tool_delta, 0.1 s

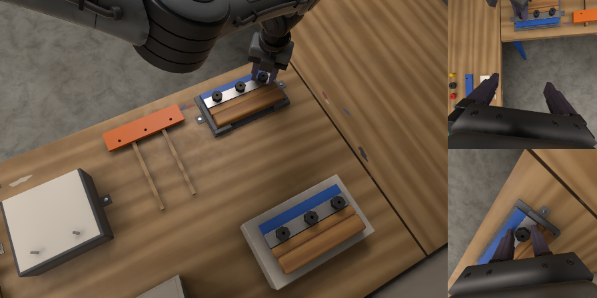R 138 641 461, 0 100 1, 96 0 -26, 35. L -23 445 711, 29 91 -29, -94 21 -27, 94. Base. Camera 1552, 5 93 37, 100 -5 0

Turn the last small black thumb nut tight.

R500500500500500455465 L500500500 B500500500
